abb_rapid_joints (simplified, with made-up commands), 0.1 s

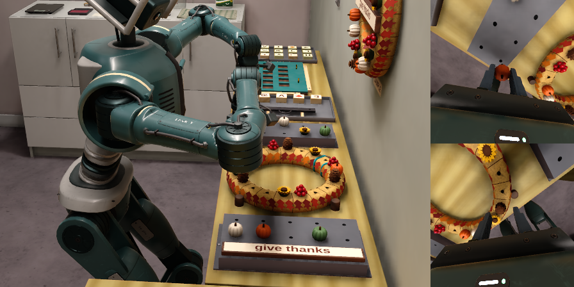R joints 90 32 -83 125 -86 96 -57, 326 -76 111, 1 0 -100, -49 -87 0, 46. L joints 112 72 -108 135 -83 87 -94, 319 262 100, 0 -1 -100, 41 -91 0, 31. Torso joints 357. Base. Camera 359 -1385 769, -7 90 -43, 100 8 0
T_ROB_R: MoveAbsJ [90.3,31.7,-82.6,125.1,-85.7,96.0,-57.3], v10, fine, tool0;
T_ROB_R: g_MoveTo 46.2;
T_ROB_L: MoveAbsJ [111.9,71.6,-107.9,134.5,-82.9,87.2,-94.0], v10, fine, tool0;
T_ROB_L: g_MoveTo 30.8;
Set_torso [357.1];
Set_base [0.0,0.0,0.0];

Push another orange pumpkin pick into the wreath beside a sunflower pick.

T_ROB_R: MoveAbsJ [91.6,38.7,-80.6,125.9,-82.8,98.1,-64.6], v300, fine, tool0;
T_ROB_L: MoveAbsJ [115.4,65.2,-107.0,129.5,-77.8,88.1,-96.2], v300, fine, tool0;
T_ROB_L: g_MoveTo 0.4;
Set_base [-0.2,0.0,0.0];
